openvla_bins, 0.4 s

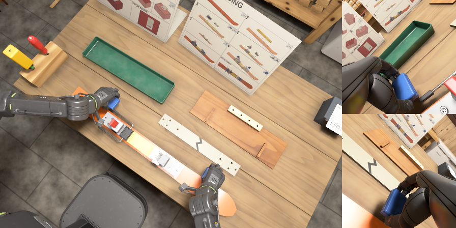R 141 232 874, -1 23 97, 58 -79 20, 44, tips 12 11 104, 18 67 105, 4 68 106, -11 59 102, -23 62 92. L -241 -48 935, -2 23 97, -60 78 -19, 44, tips 13 -13 104, 17 -69 105, 3 -70 105, -10 -62 102, -23 -63 92. Base. Camera 972, 2 -23 -97

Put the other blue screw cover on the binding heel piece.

55 114 133 128 128 128 91 129 127 129 128 128 128 128 128 128 128 128 128 128 128 128 120 165 122 127 128 126 92 127 128 128 128 129 127 128 128 128 128 128 128 128 128 128 128 128 128
